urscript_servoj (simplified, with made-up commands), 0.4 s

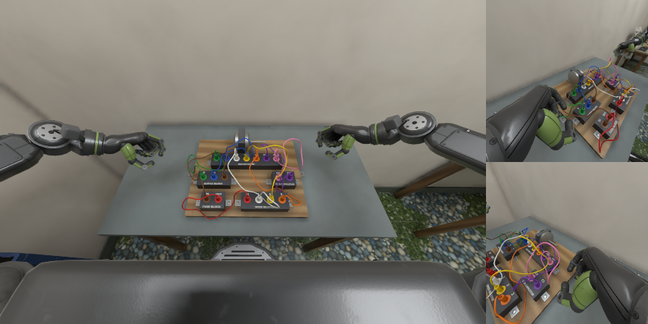R joints 80 79 -95 103 128 -41 -10, 429 -262 152, -25 54 -80, 91 40 -1, 12, tips 17 28 106, 17 66 108, 6 44 74, -10 41 66, -21 39 60. L joints 65 87 -79 112 131 -44 -11, 374 257 172, -29 -58 -76, -90 44 0, 11, tips 18 -28 107, 17 -66 108, 6 -43 75, -10 -40 66, -21 -39 59. Torso joints 432. Base. Head 0 56. Camera 92 0 589, 56 0 -83, 0 -100 0
right: servoj([1.3967, 1.3714, -1.6637, 1.8060, 2.2381, -0.7192, -0.1787])
right: rq_move(224)
right: set_thumb([0.017, 0.028, 0.106])
right: set_index([0.017, 0.066, 0.108])
right: set_middle([0.006, 0.044, 0.074])
right: set_ring([-0.010, 0.041, 0.066])
right: set_little([-0.021, 0.039, 0.060])
left: servoj([1.1388, 1.5139, -1.3870, 1.9608, 2.2915, -0.7684, -0.1988])
left: rq_move(225)
left: set_thumb([0.018, -0.028, 0.107])
left: set_index([0.017, -0.066, 0.108])
left: set_middle([0.006, -0.043, 0.075])
left: set_ring([-0.010, -0.040, 0.066])
left: set_little([-0.021, -0.039, 0.059])
set_torso([0.432])
set_base([0.000, 0.000, 0.0000])
set_head([0.0016, 0.9793])

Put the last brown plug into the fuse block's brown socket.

right: servoj([1.3969, 1.3726, -1.6637, 1.8072, 2.2382, -0.7192, -0.1789])
right: set_thumb([0.017, 0.028, 0.107])
right: set_little([-0.021, 0.039, 0.059])
left: servoj([1.1600, 1.4480, -1.3586, 1.8523, 2.2496, -0.8265, -0.1871])
left: set_little([-0.021, -0.038, 0.059])
set_base([0.000, 0.000, 0.0002])
set_head([0.0024, 0.9763])
